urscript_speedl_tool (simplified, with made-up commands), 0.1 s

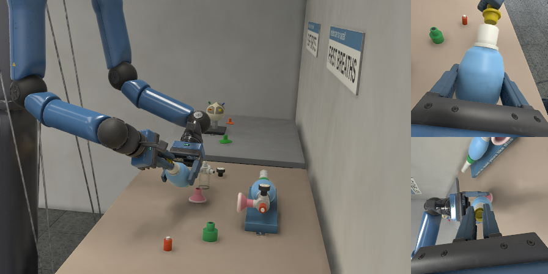R -80 413 1541, 59 46 66, -2 83 -56, 17. L -52 486 1630, -23 61 -76, -95 3 32, 74. Base. Camera 589, 1 21 98, 100 -6 0

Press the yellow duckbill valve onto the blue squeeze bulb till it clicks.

right: speedl(in_tool([-0.011, -0.007, 0.031, 0.00, 0.00, 0.00]), a=5)
right: rq_move(254)
left: speedl(in_tool([0.000, 0.000, 0.000, 0.00, 0.00, 0.00]), a=5)
left: rq_move(95)
set_base([0.000, 0.000, 0.00])
